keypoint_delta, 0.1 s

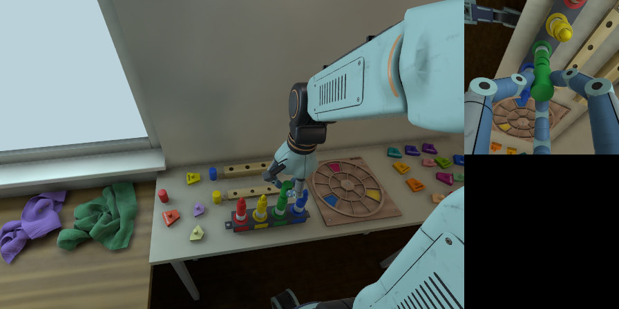R 142 484 329, -1 100 -1, -15 1 99, 20, tips 0 -18 146, 16 9 146, -15 9 145. Base. Camera 661, 0 74 67, 100 0 0

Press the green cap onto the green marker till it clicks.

R500501500498499515502499485t500516492i481488488m520489488 B500500500
